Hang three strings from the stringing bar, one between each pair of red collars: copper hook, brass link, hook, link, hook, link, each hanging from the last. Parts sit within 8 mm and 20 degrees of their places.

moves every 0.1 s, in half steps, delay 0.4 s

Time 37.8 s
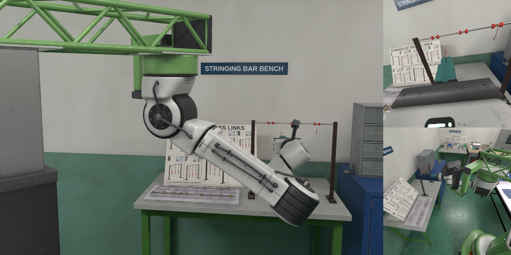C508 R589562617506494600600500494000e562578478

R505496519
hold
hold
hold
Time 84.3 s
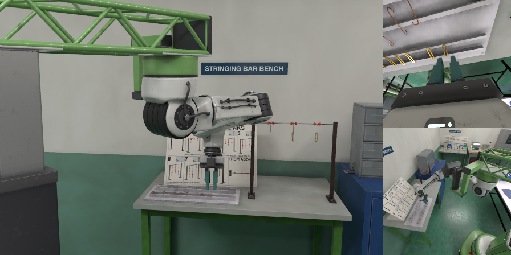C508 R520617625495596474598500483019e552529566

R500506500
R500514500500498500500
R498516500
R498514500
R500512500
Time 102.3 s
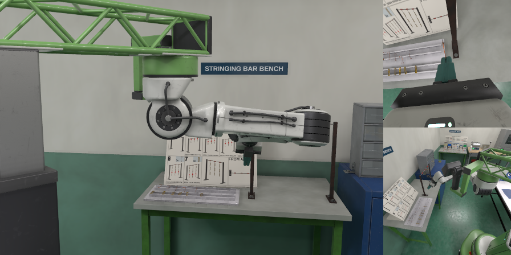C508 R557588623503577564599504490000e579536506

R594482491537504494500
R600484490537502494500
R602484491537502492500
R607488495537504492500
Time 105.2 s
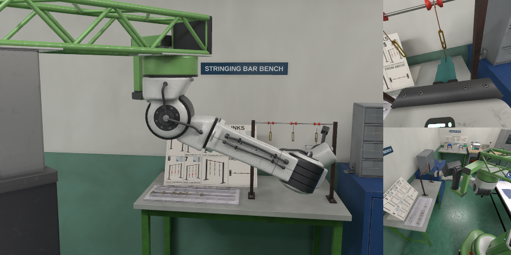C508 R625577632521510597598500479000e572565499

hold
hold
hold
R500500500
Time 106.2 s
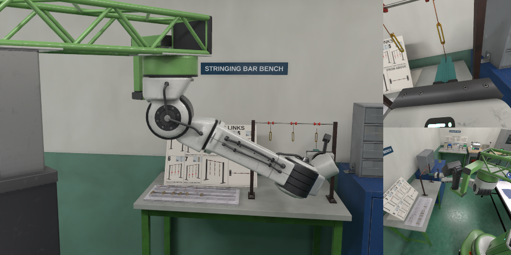C508 R625580633517499599599500483000e570569503

R497498492
R492498479
R482498464498500500500
R466496455496500501500
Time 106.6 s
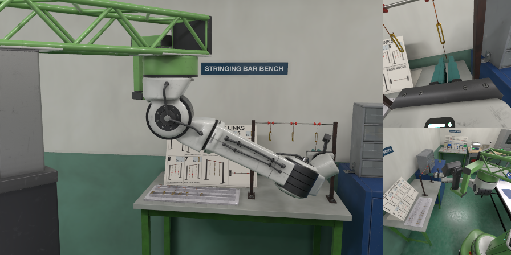C508 R625580633517499599599501483011e570569503

R444494457492498501500
R423492462484498501500
R408494471476498502500
R397496481470498505500
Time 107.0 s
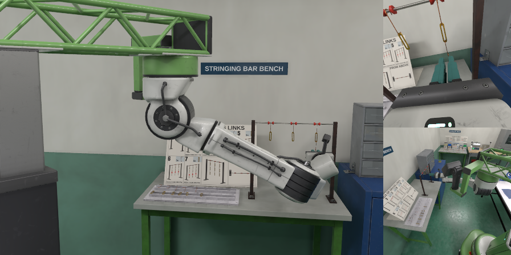C508 R622580628517500598598500483011e570571498

R393500489466498506500
R392504496464498506500
R398506499463498506500
R403508504461498507500
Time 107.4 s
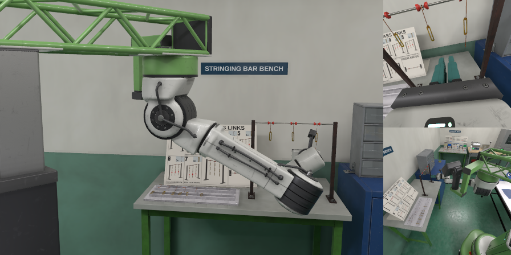C508 R606579620517513598599500483011e567573484

R408512505461498507500
R410512507463498506500e529436552
R412514508462498504500e523448565
R413516510462498504500e521442578
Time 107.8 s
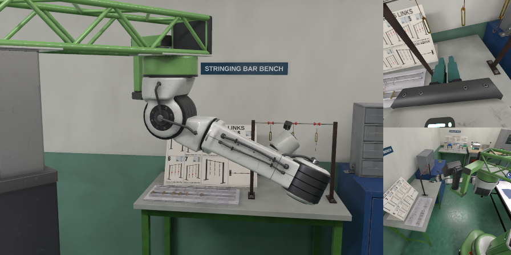C508 R584579619515538591599500484011e570565481

R415518512463498506500e518436584
R417518514461498507500e511436593
R417522516461498507500e503444601
R415524516463500506500e493448607
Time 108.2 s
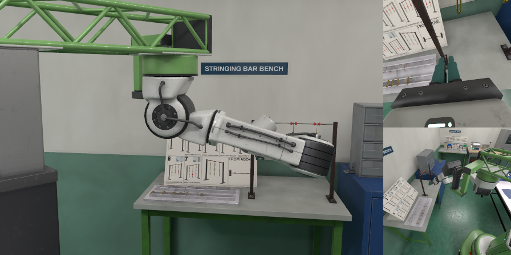C508 R565583621512562577599500485011e576553491

R416526518463500506500e484456610
R414530520462498504500
R413538525462498504500
R414546529463498506500
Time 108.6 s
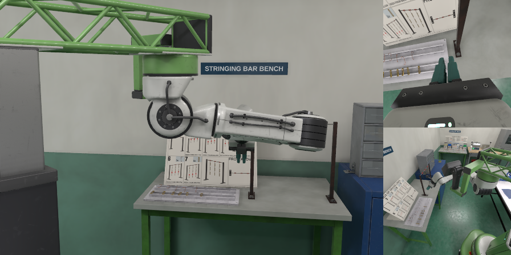C508 R547587624507582557599501486011e579540510

R416552532464498506500
R419556536466500506500
R425560537472500505500
R435564537478500504500
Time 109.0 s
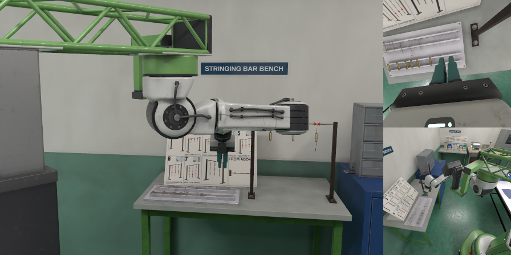C508 R529595629504594533599501487011e573533534

R449560535486498502500
R461554531e454526542
R474544525e468518528
R485536517
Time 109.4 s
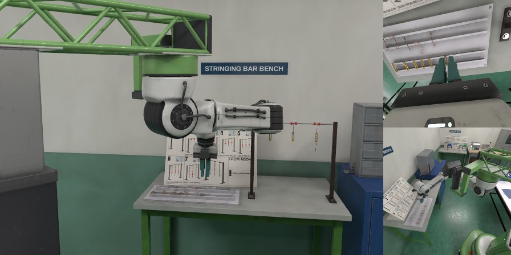C508 R513607637500599511599502487011e560536556

R491522510
R497508505
hold
hold
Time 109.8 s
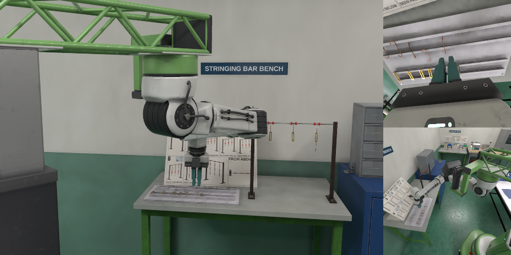C508 R505618643499600506599502488011e550542566

hold
R502508500
R504516501502500502500
R502518502
R502514502
R500512502
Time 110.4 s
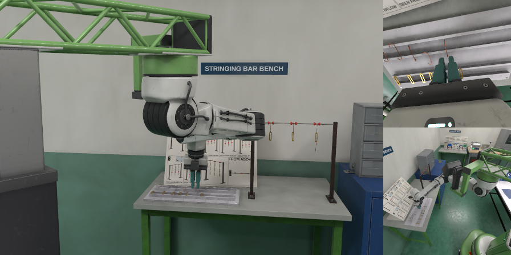C508 R505620644499600507599502488011e548544567

R500512502500500502500
R498510500
R500506500
R500502500
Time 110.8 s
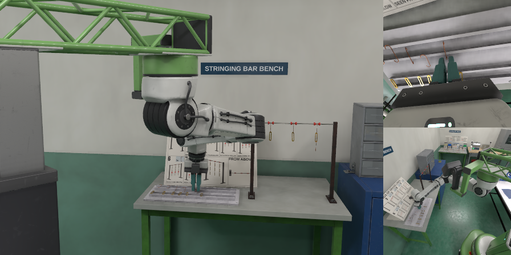C508 R505623644498600508599503488011e548546567

hold
R500500498500500500490
hold
R500498500
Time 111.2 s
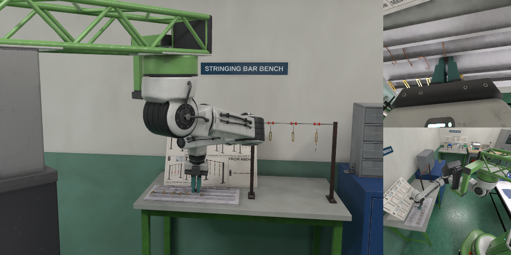C508 R505626644497600508599504488011e548548567

hold
hold
hold
R500498500
R502486498
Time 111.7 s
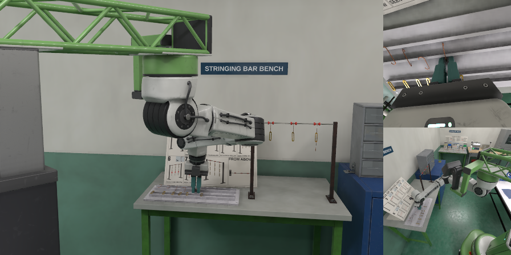C508 R505626644497600508599504488010e548548567

R503472493
R512458486502500500500
R524452476506500499500
R541446465516500497500e558472446
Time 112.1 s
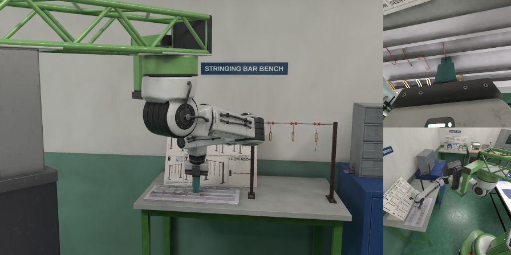C508 R505625644497600508599504488000e548548567

R555446454524500496500e572474421
R569450450530502495500e577484400
R577456453534502494500e572496387
R581460460536502494500e562502384
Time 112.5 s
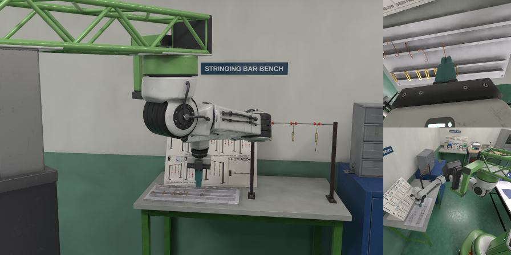C508 R509616641498599511599503488000e553544563

R580462469538500496500
R577468475538500496500
R576470479537502494500
R576470481539502493500
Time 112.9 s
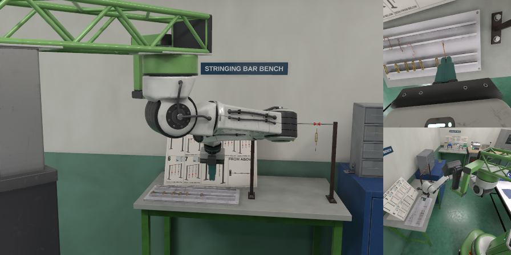C508 R524606631502594533599502488000e568540543

R576472483539502493500
R577472485539502493500
R575472488537500494500
R577474489537500494500
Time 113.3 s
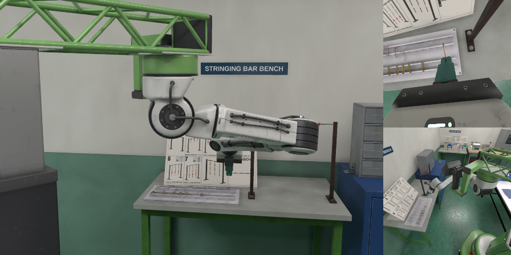C508 R540599625506581558599501487000e576544519

R580472491539502493500
R584472492540502495500
R588472493540502495500
R597470498539502493500
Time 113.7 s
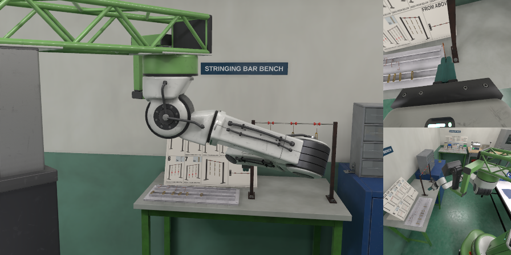C508 R556593622510562578599500487000e576555498

R602470501537502494500
R600470506534500494500
R593474513528500495500
R577480524518502497500
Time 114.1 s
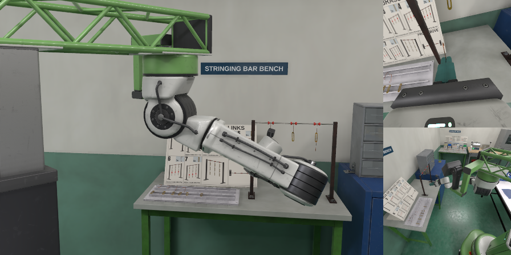C508 R574587621513537592599500486000e569567483

R560486531
R536490533
R519494529
R507498519
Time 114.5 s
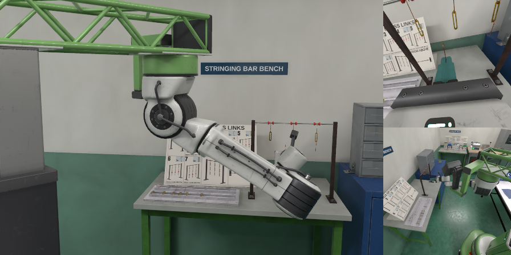C508 R594581623514516598599499485000e565575482

hold
hold
hold
hold
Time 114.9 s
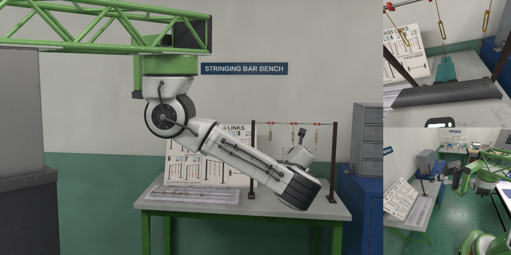C508 R601580629515514598599499485000e567573490

R501488508502500502500
R503476518
R503480520
R503488516
R502496514
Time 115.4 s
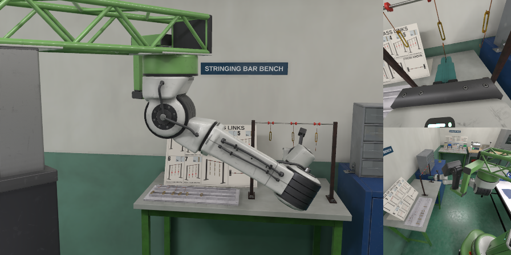C508 R602580629515514598599500485000e568573491

R500498512
R500500512504498499500
R502502510508500499500
R501506508510500498500
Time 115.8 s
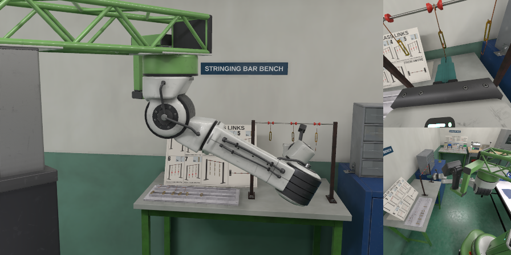C508 R602576633515513598599500485000e569571494

R499510506514500498500
R501512506516500497500
R501514504514500498500
R500508502510500498500
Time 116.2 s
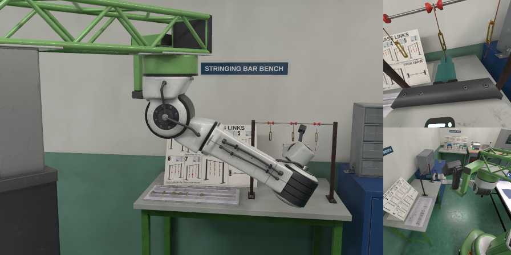C508 R602577635515510598599500485000e568573497

hold
hold
hold
R500500500500500500510
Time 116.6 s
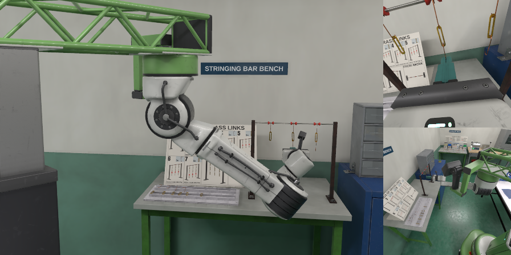C508 R603579637515500599599500485000e562582500

hold
hold
hold
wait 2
R496498490
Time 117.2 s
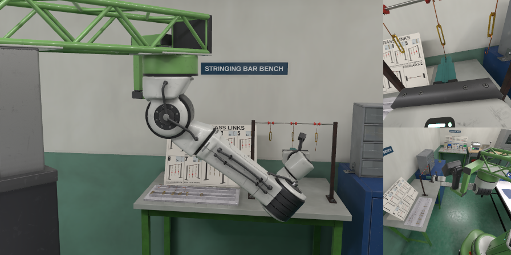C508 R603579637515499599599500485003e561584501

R492500477
R482502464498500500500
R468504457496500501500
R446506454488500502500
